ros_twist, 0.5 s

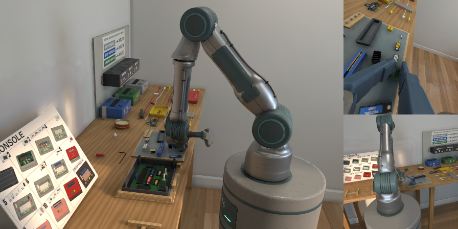R 236 -347 19, -30 -70 -65, -93 35 6, 15. Base. Camera 590 947 660, -21 -91 -35, -98 21 4

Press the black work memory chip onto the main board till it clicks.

twist: {linear: {x: -0.001, y: 0.000, z: 0.001}, angular: {x: -0.01, y: 0.00, z: 0.00}}
gripper: {position: 0.030}
cmd_vel: {linear: {x: 0.000, y: 0.000}, angular: {z: 0.000}}
